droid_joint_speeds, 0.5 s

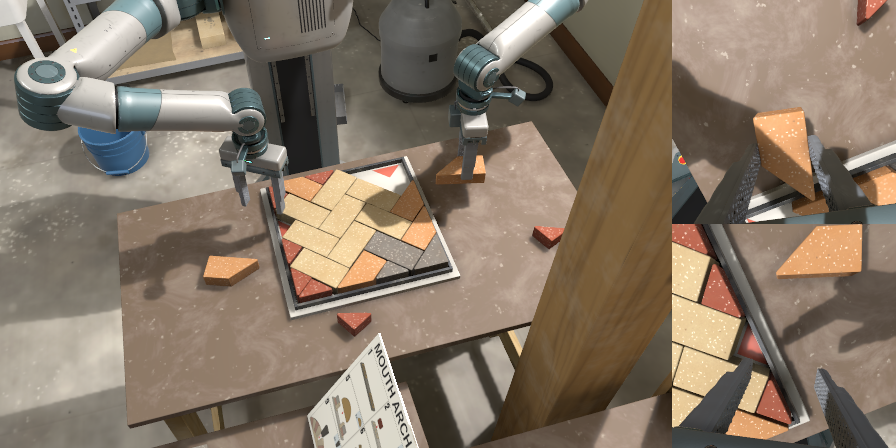R joints 102 38 -113 130 -94 73 -57, 459 -160 901, 1 -2 -100, -53 -85 1, 72. L joints 107 55 -116 125 -90 74 -37, 490 290 917, 1 0 -100, 97 -25 1, 55. Torso joints 690. Base. Camera 1407 -165 1980, -61 10 -78, 24 97 -6

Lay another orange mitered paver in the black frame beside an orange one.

[0.01, 0.23, -0.02, -0.40, 0.13, -0.01, 1.01, 0.44, -0.03, -0.23, 0.06, 0.15, -0.02, -0.03, -1.36, 0.65, -0.002, 0.000, 0.000, 0.000]
